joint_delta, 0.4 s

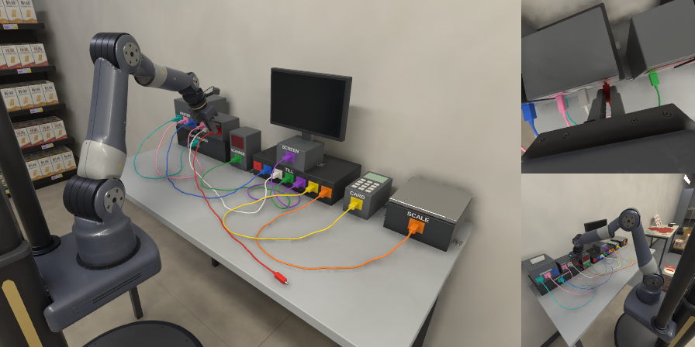R joints -23 31 76 -13 47 29, 602 186 144, 47 1 -88, 1 -100 -1, 11. Torso joints 437. Base. Camera -183 -789 551, 66 61 -44, 67 -74 0

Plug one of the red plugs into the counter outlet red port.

R508521469502500490489 B500500500
